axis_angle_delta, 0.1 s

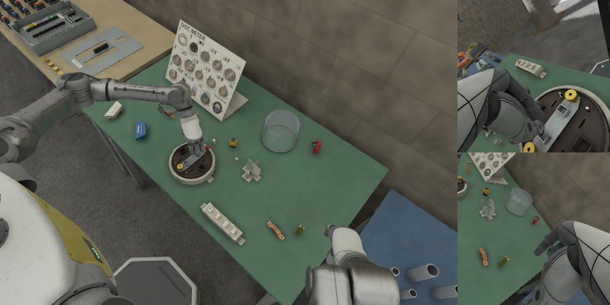R 525 -439 312, 0 0 -100, 87 50 0, 54, tips 11 2 134, 16 99 135, 7 47 80, -11 43 71. L 583 150 99, -2 -5 -100, 39 92 -6, 4, tips 17 -41 134, 25 -60 136, 6 -61 135, -11 -61 131. Base. Camera 229 -372 1044, 39 36 -84, 68 -73 1

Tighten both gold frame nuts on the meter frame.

right position: 0.0 0.0 0.0; gripper: 5.5; thumb: 0.0 0.0 0.0; index: 0.0 0.0 0.0; middle: 0.0 0.0 0.0; ring: 0.0 0.0 -0.1
left position: -2.6 0.0 -0.6; rotation: 0.02 0.02 1.00 2.5; gripper: 0.4; thumb: 0.0 0.0 0.0; index: 0.0 0.0 0.0; middle: 0.0 0.0 -0.1; ring: 0.0 0.0 0.0
base: 0.0 0.0 0.0
